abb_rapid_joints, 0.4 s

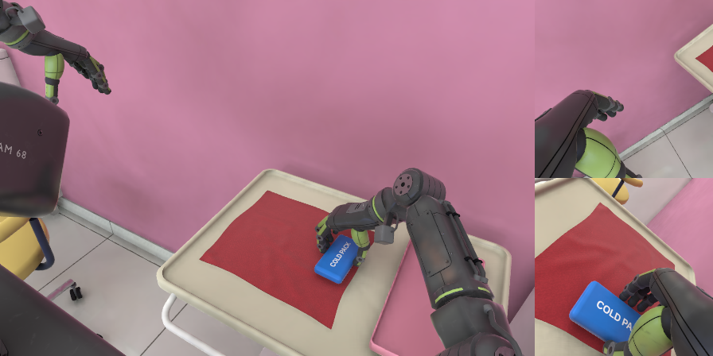R joints 73 28 -63 66 99 -79 -57, 562 -105 807, 0 0 -100, 2 100 0, 55, tips 15 12 125, 21 83 125, 4 83 125, -13 82 122, -28 79 109. L joints 115 77 -70 103 89 -98 25, 414 405 1079, 0 0 -100, -100 0 0, 96, tips 15 12 123, 21 -106 124, 4 -106 125, -13 -107 122, -28 -104 102. Torso joints 278. Base. Camera 23 -250 1381, 70 42 -58, 52 -85 1
T_ROB_R: MoveAbsJ [72.8,28.0,-63.4,66.0,99.1,-78.6,-56.9], vmax, fine, tool0;
T_ROB_R: g_MoveTo 55.5;
T_ROB_R: Set_thumb [15.3,12.3,124.6];
T_ROB_R: Set_index [21.2,82.7,125.4];
T_ROB_R: Set_middle [4.1,82.8,124.9];
T_ROB_R: Set_ring [-12.5,82.3,121.8];
T_ROB_R: Set_little [-27.7,79.0,109.1];
T_ROB_L: MoveAbsJ [114.8,77.4,-70.3,103.3,89.2,-98.2,25.4], vmax, fine, tool0;
T_ROB_L: g_MoveTo 96.0;
T_ROB_L: Set_thumb [15.0,12.0,123.1];
T_ROB_L: Set_index [21.1,-105.7,124.2];
T_ROB_L: Set_middle [4.0,-106.2,125.3];
T_ROB_L: Set_ring [-12.5,-106.9,121.5];
T_ROB_L: Set_little [-28.1,-104.4,102.2];
Set_torso [278.4];
Set_base [0.0,0.0,0.0];

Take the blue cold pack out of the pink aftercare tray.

T_ROB_R: MoveAbsJ [72.7,26.5,-63.5,63.7,99.5,-79.7,-60.0], vmax, fine, tool0;
T_ROB_R: g_MoveTo 40.6;
T_ROB_R: Set_thumb [15.9,25.3,122.6];
T_ROB_R: Set_index [20.9,74.8,125.2];
T_ROB_R: Set_middle [4.1,78.9,124.2];
T_ROB_R: Set_ring [-12.4,82.1,121.7];
T_ROB_R: Set_little [-27.7,78.8,109.1];
